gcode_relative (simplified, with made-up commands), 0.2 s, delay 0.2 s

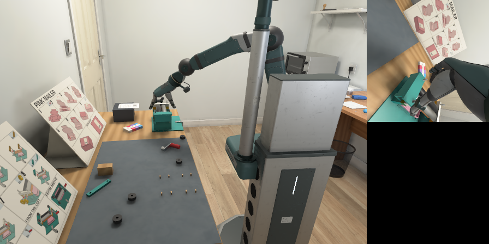R 254 499 135, 32 1 -95, -5 100 -1, 71, tips 15 -12 123, 15 105 124, 6 44 74. Base. Camera -856 495 527, 92 -8 -39, -9 -100 1

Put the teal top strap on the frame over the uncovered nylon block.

G91 G1 X0.6 Y0.1 Z3.3
